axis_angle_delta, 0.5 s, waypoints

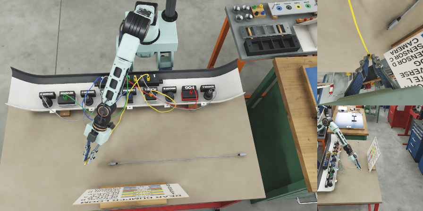R 666 -299 71, 54 -39 -75, 58 81 0, 13. Base. Camera 1014 -66 1397, -41 7 -91, 7 100 5

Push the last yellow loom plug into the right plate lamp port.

position: -1.3 0.1 3.8; rotation: 0.46 0.49 -0.74 8.7; gripper: 0.0
